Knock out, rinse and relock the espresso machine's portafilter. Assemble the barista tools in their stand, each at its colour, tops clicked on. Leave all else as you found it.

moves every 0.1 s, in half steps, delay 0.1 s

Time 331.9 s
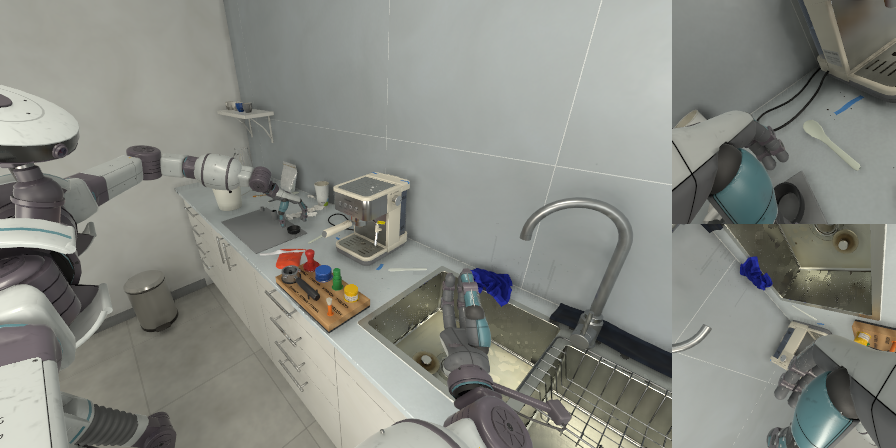C527 R556597362510430570504571570036t521530653i534586655m509586655e455581249 L443660566500600499420499440084t522494653i533390655m509389654e311576541

L494522523503496499500
hold
hold
L501498498
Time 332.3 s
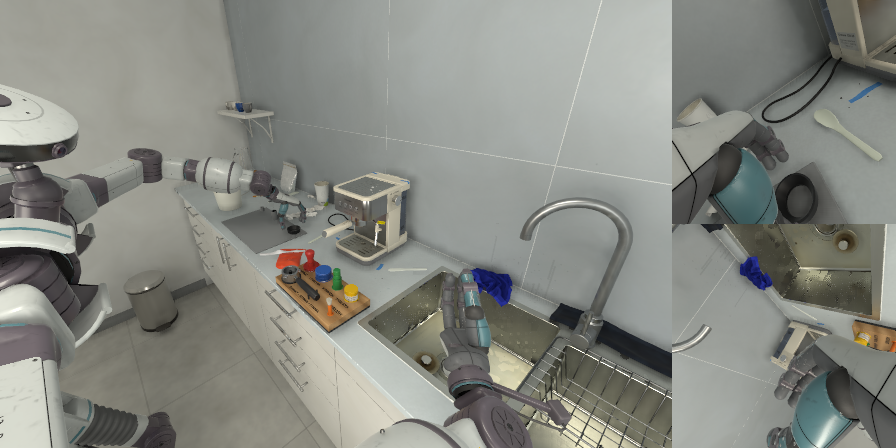C527 R556597362510430570504571571036t521530653i534586655m509586655e455581249 L442664571500600500422500438084t522494653i533390655m509389654e311578541

hold
L500504500t500498500i500502500m500502500
L500514500t500495500i500505500m500505500
L500524500499500502500
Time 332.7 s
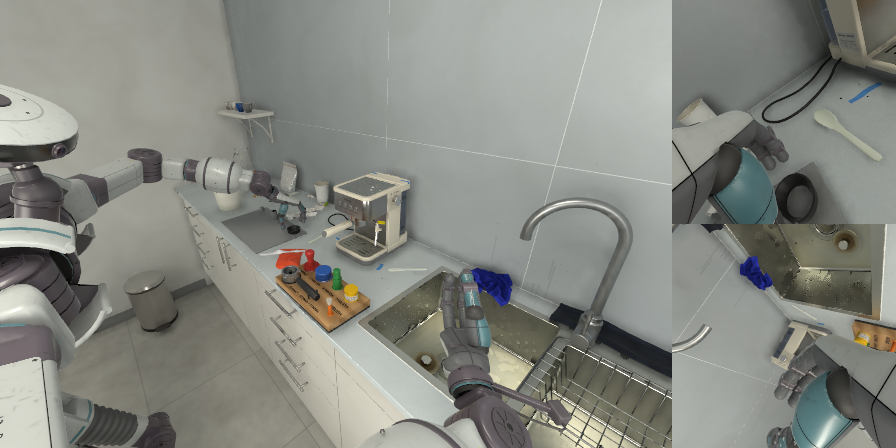C527 R556597362510429570504571571036t521530653i534586655m509586655e455581249 L442664571500600500422500438082t522493653i533391655m509390654e311578541

L500530500t500495500i500505500m500505500
L502530501t500496500i500505500m500505500
L500526500t500496500i500505500m500505500
L500518500t500496500i500505500m500505500
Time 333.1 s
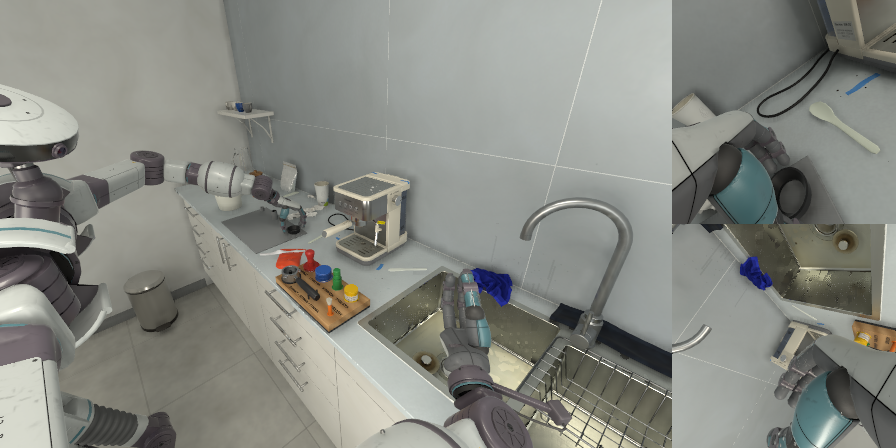C527 R556597362510430570504571571036t521530653i534586655m509586655e455581249 L442670571499600500422499438070t522487653i533397655m509397654e312581541

L499508502t500496500i500505500m500505500
Lt500496500i500505500m500505500
Lt500496500i500505500m500505500
Lt500496500i500505500m500505500
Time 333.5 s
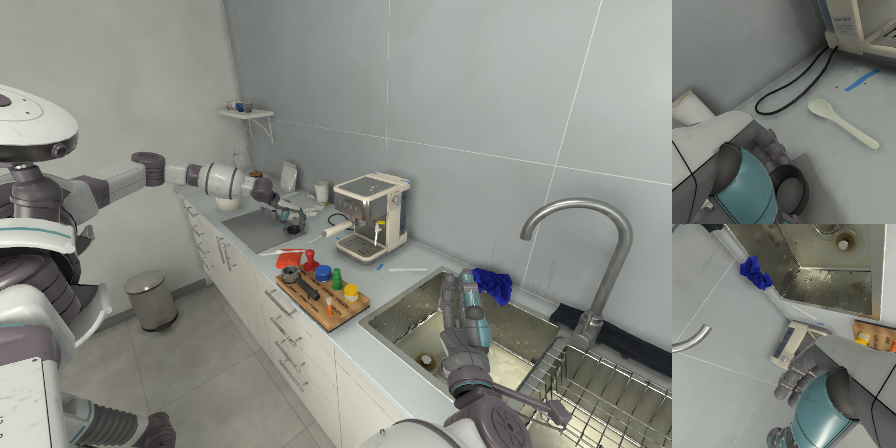C527 R556597362510429570504571571036t521530653i534586655m509586655e455581249 L442672571499600500422499438060t522483653i533403655m509403654e312582541

Lt500497500i500501500m500501500
Lt500490499i500503499m500503499
Lt501483498i499506499m500506498
Lt501482498i499508499m500508498
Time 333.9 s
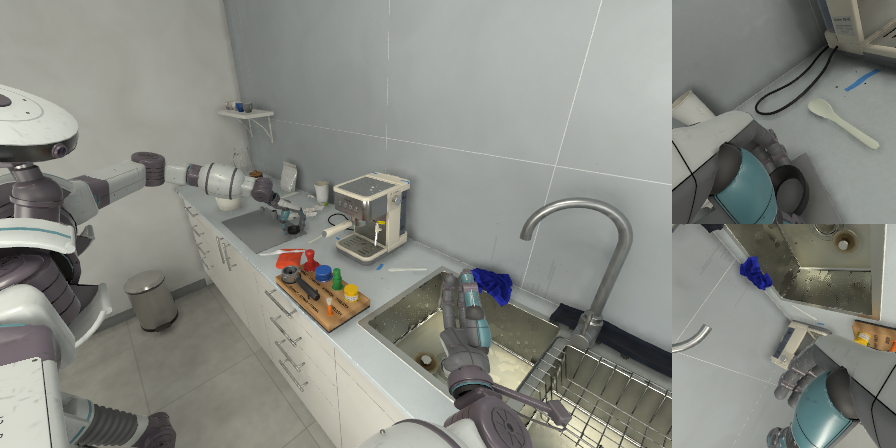C527 R556597362510429570504571571036t521530653i534586655m509586655e455581249 L442672571499600500422499438058t522482653i534404654m509404655e312582541

L499496496500502500500t501481498i499510499m500510498
L502478475500504500500e491484501
L505456449500508500500e491474501
L510440410500516500500e489472500
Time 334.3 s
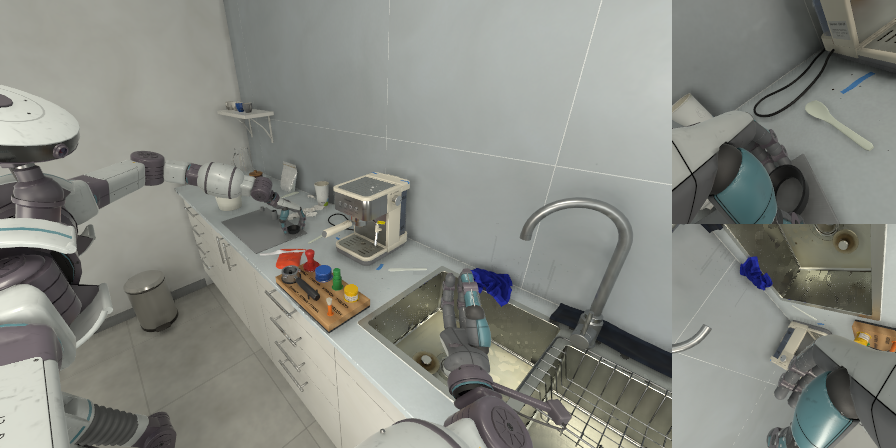C527 R556597362510430570504571570036t521530653i534586655m509586655e455581249 L442670568499600500420500439056t522481653i534405655m509405654e312581541

L514438380500520500500e487474500
L515446361500524500500e500478500
L517450360500524500500e504478499
L517450360499524502500e515476499
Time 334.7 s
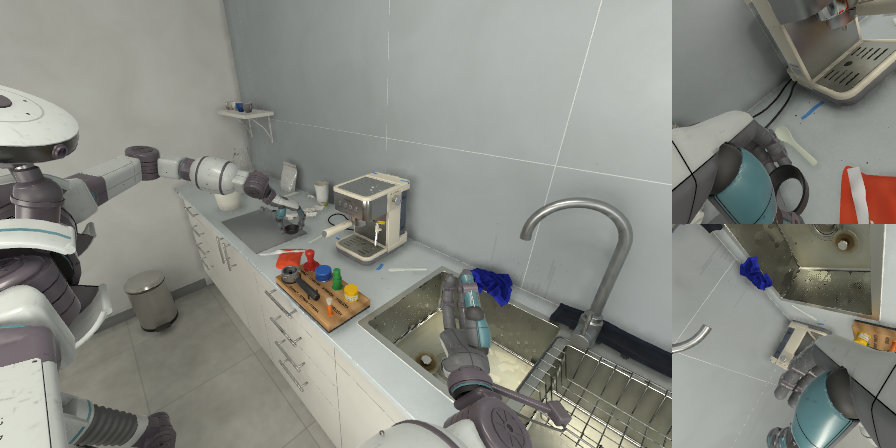C527 R556597362510429570504571571036t521530653i534586655m509586655e455581249 L444658544500600501413500452056t522481653i534405655m509405654e310576541

L516452357497524501500e522476499
L516454357497524501500e530478498
L516452357499524502500e539476497
L518454358499524502500e548478496
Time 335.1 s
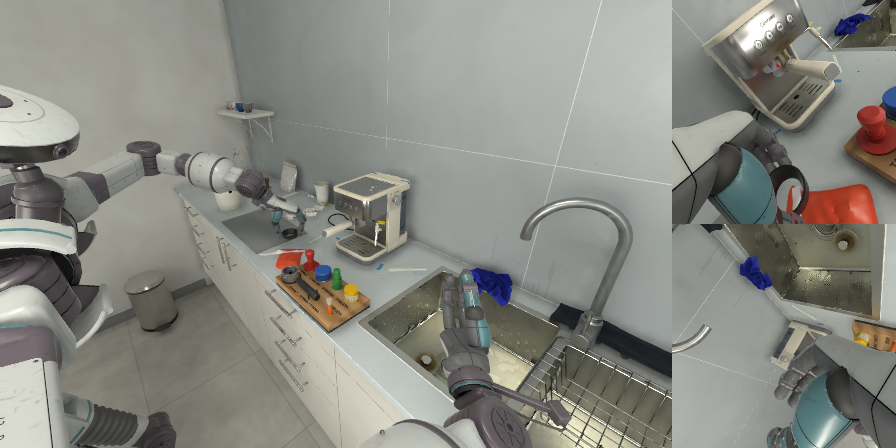C527 R556597362510429570504571571036t521530653i534586655m509586655e455581249 L447648516500600501406500466056t522481653i534405655m509405654e313571540

L516468357499526502500e553480495
L517490360498524499500e562490492
L516514364498524499500e569502490
L511542383497520501500e567520491
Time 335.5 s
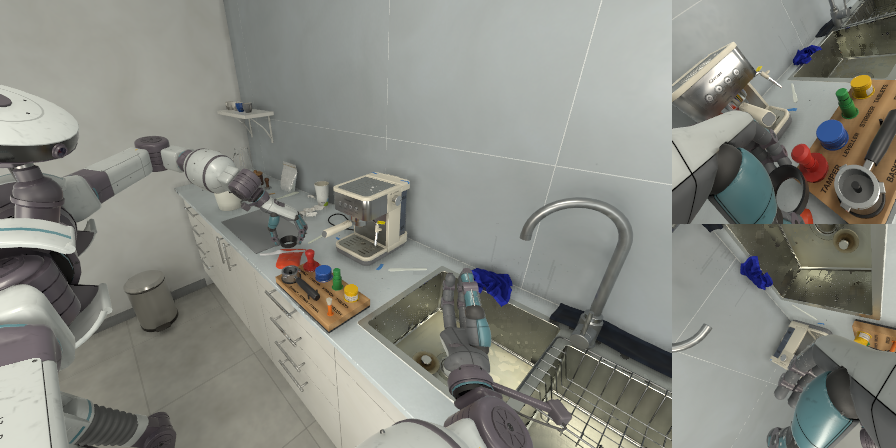C527 R556597362510429570504571571036t521530653i534586655m509586655e455581249 L451643487500600502401500483056t522481653i534405655m509405654e324567539

L509548412500516500500e553526493
L506540447500510500500
L503524473
hold
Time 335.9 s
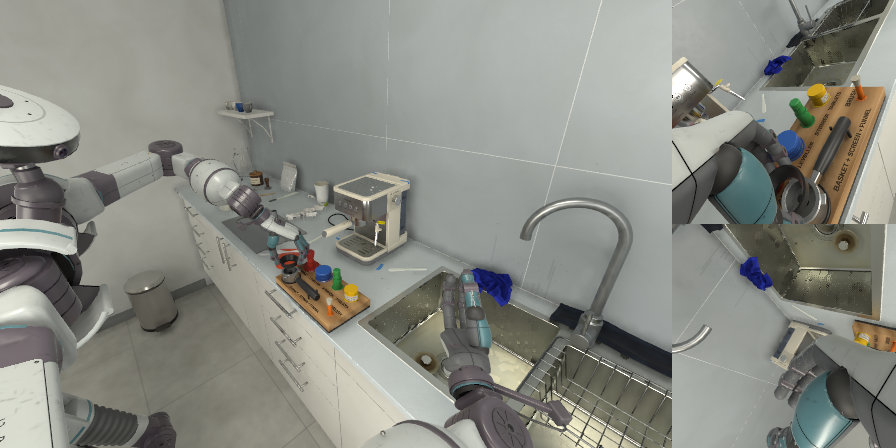C527 R556597362510429570504571571036t521530653i534586655m509586655e454581249 L452651471500600502400500493056t522481653i534405655m509405654e336572537

hold
L500500500498500499500
hold
hold
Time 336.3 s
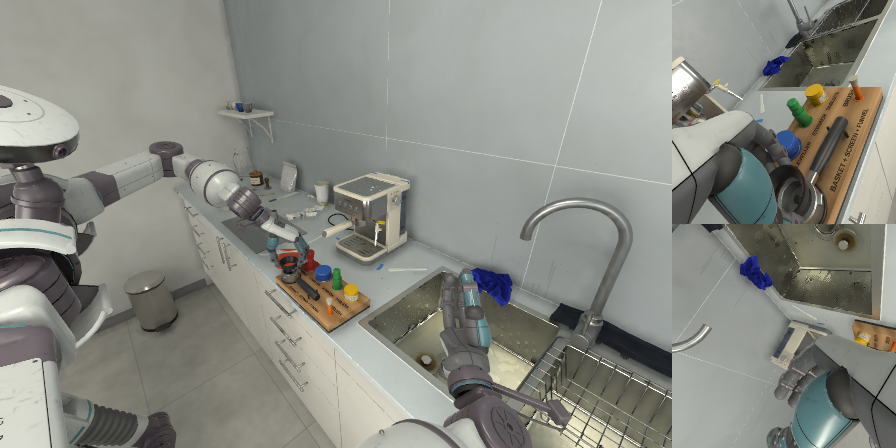C527 R556597362510429570504571571036t521530653i534586655m509586655e454581249 L452652470500600501400500493056t522481653i534405655m509405654e336573537

hold
hold
hold
hold
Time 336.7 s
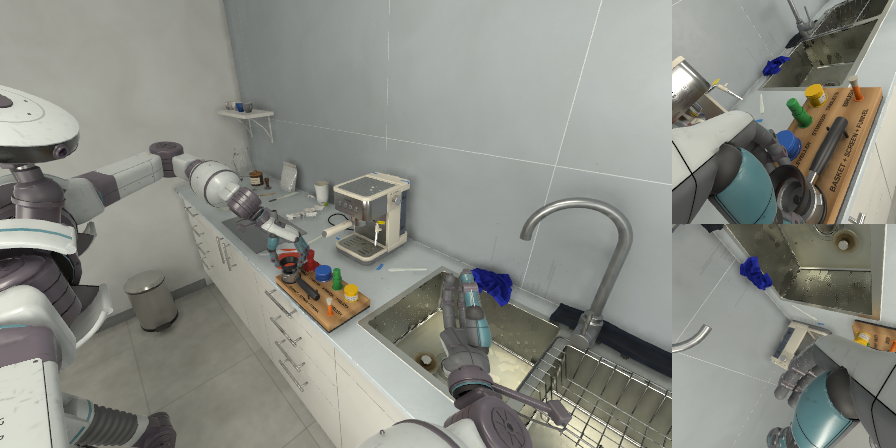C527 R556597362510429570504571571036t521530653i534586655m509586655e454581249 L452652470500600501400500493056t522481653i534405655m509405654e336573537

L501510503
L501520503498500499500
L500524500
L500518500
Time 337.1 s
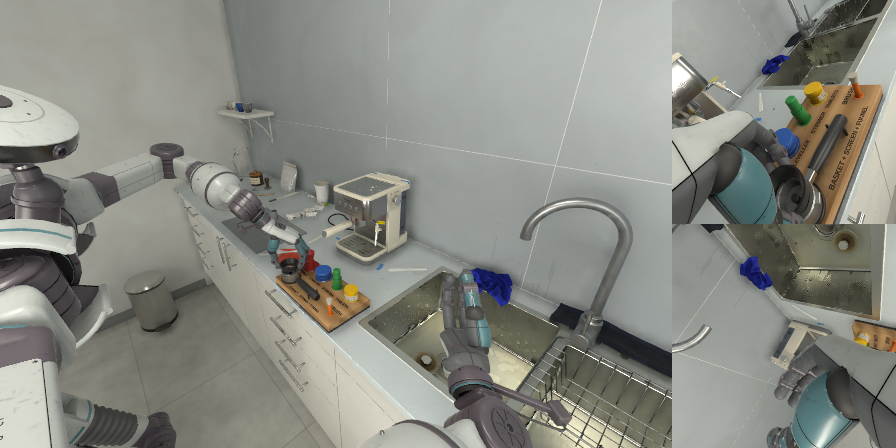C527 R556597362510430570504571571036t521530653i534586655m509586655e454581249 L452655470500600500400500493056t522481653i534405655m509405654e336574537

L500516500
L500516500
hold
hold
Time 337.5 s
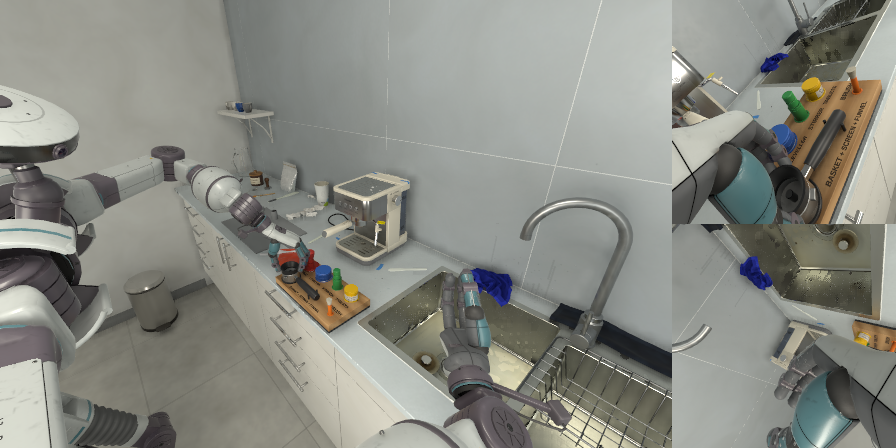C527 R556597362510429570504571571036t521530653i534586655m509586655e454581249 L452658470500600500400500493056t521481653i534405654m509405654e336577537

Lt502481497
hold
hold
Lt501490499i499505499m500505499
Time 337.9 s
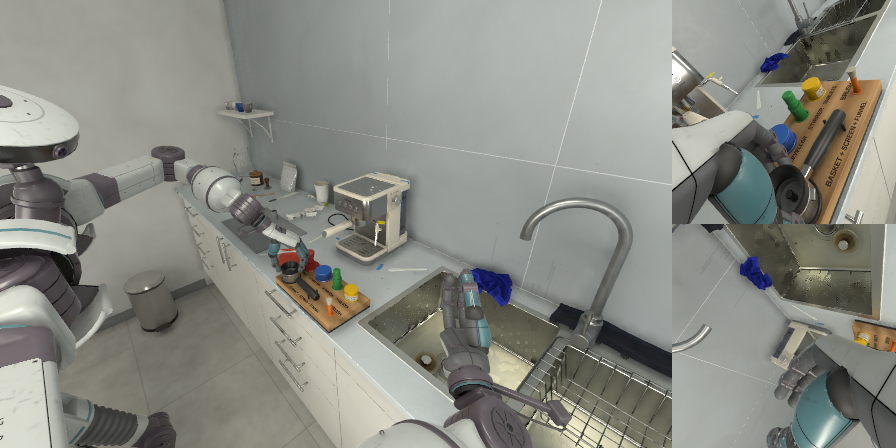C527 R556597362510429570504571571036t521530653i534586655m509586655e454581249 L452658470500600500400500493056t522481653i534405655m509405654e336577537

Lt500499500i500501500m500501500
Lt500501500i500499500m500499500
hold
Lt500501500i500499500m500499500
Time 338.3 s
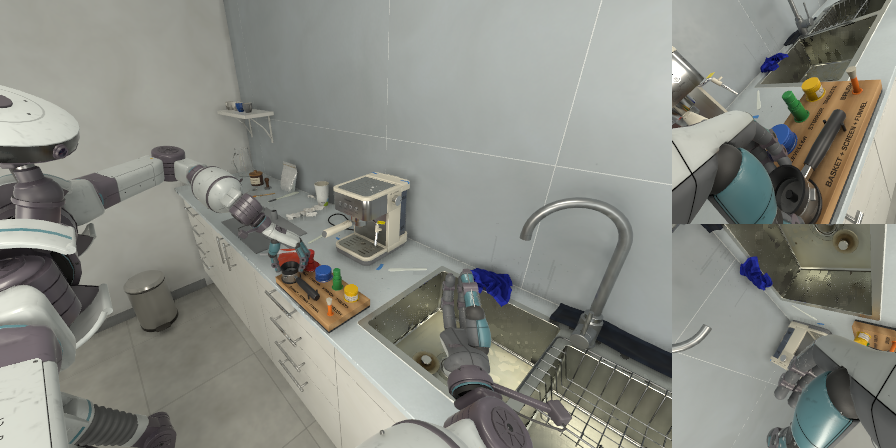C527 R556597362510429570504571571036t521530653i534586655m509586655e454581249 L452658470500600500400500493059t522483653i534404655m509404654e336577537

Li500499500m500499500
Lt500504500i500495500m500495500
Lt500507500i500492500m500492500
Lt500506500i500492500m500492500
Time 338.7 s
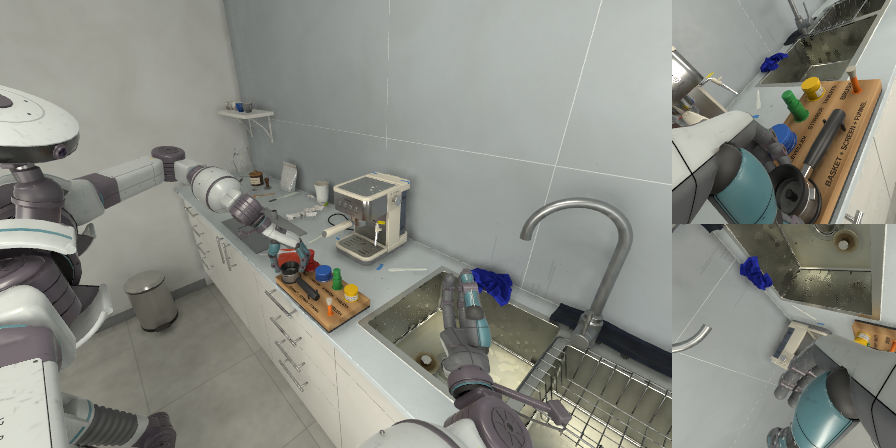C527 R556597362510429570504571571036t521530653i534586655m509586655e454581249 L452658470500600500400500493065t522486653i534401655m509401654e336577537

Lt500503500
hold
hold
L500496500
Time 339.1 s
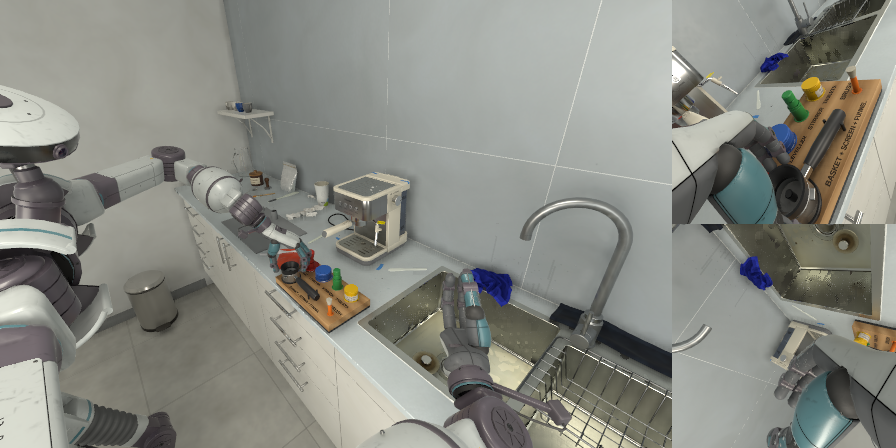C527 R556597362510429570504571571036t521530653i534586655m509586655e454581249 L452658470500600500400500493075t521490653i534395655m509394654e336577537

L500488500
L500474500e498478499
L500460500e498468499
L500460500
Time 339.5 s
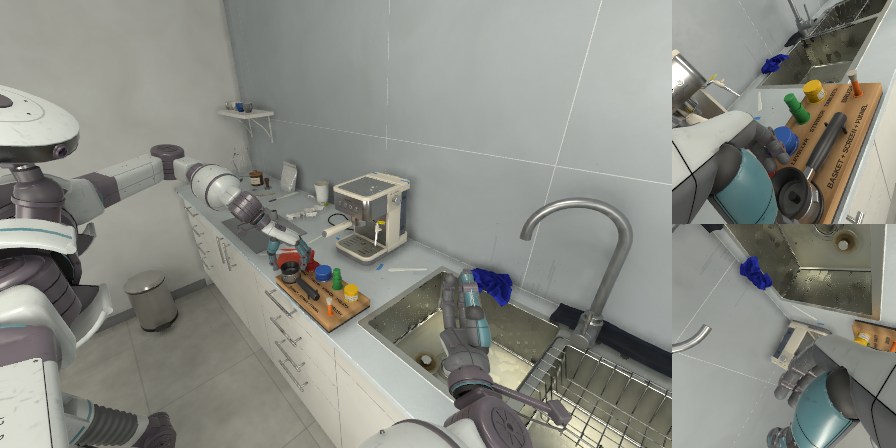C527 R556597362510429570504571571036t521530653i534586655m509586655e454581249 L452654470500600500400500493075t521490653i534395655m509394654e336575537

L498480499
L500492500
hold
hold
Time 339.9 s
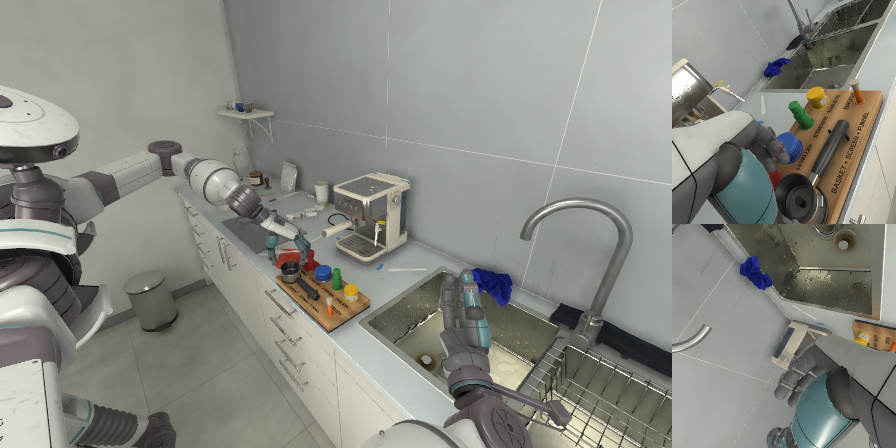C527 R556597362510429570504571571036t521530653i534586655m509586655e454581249 L452650470500600500400500493075t521490653i534395655m509394654e336572537

hold
L500462500
L503424499
L509400493501504503500e502440494
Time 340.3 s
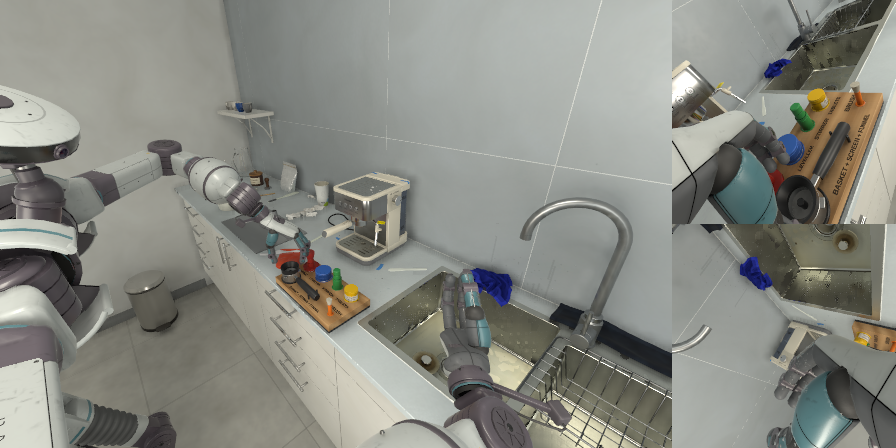C527 R556597362510430570504571571036t521530653i534586655m509586655e454581249 L452646470500600500400500493075t521490653i534395655m509394654e335571537

L513408481500508506500e519438488
L525414471500514511500e539434480
L535422461499516515500
L543422456500520517500
